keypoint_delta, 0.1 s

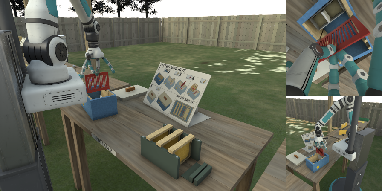R -277 278 1075, 0 100 0, -53 0 85, 2, tips 0 -8 146, 93 -30 143, 6 7 148, -6 7 148, -94 -31 143. Base. Camera 529, 0 37 93, 100 1 0

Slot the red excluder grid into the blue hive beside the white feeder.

R500504498498500508503500500t500505497i500500500m494494496r506494496l500500500
